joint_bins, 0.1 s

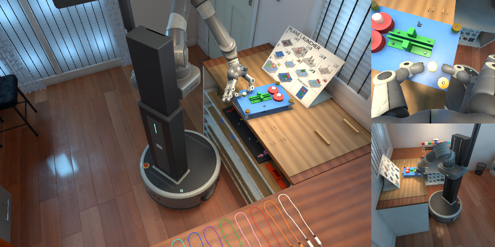R joints -34 56 -62 143 31 13 151, 278 -303 870, -25 -61 -75, -92 39 0, 38, tips 0 -32 158, 30 124 158, 0 29 160, -30 122 159. Torso joints 757. Base. Camera -793 -794 1955, 49 44 -76, 62 -78 -5

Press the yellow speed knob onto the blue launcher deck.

138 116 128 128 135 129 109 64 128 128 128 128 128 128 128 128 128 128 128 128 127 128 128 128
